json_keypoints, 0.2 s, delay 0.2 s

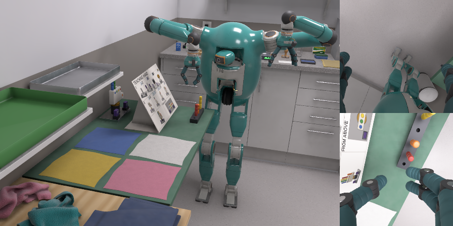R 410 -175 223, 1 -1 -100, -36 93 -1, 27, tips 0 -22 146, 12 22 147, -12 21 146. L 340 296 353, 0 0 -100, 50 -87 0, 126, tips 0 75 145, 12 -74 147, -12 -74 147. Base. Camera 2300 161 776, -91 -22 -36, -24 97 3
{"right": {"points": [409.1, -173.5, 343.2, 418.4, -196.5, 223.5, 401.5, -153.1, 222.9], "thumb": [0.0, -22.4, 145.6], "index": [11.5, 21.5, 146.5], "middle": [-11.5, 20.9, 146.2]}, "left": {"points": [340.5, 295.7, 473.2, 376.7, 232.9, 352.9, 303.7, 359.5, 353.6], "thumb": [0.0, 75.1, 145.4], "index": [11.5, -74.0, 146.6], "middle": [-11.5, -74.0, 146.6]}, "base": [0.0, 0.0, 0.000]}

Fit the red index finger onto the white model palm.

{"right": {"points": [401.6, -141.3, 269.9, 411.8, -163.2, 150.0, 392.9, -120.3, 149.8], "thumb": [0.0, -22.5, 145.6], "index": [11.5, 21.9, 146.5], "middle": [-11.5, 21.0, 146.2]}, "left": {"points": [340.2, 295.8, 473.4, 376.4, 232.9, 353.1, 303.4, 359.5, 353.8]}, "base": [0.0, 0.1, 0.000]}
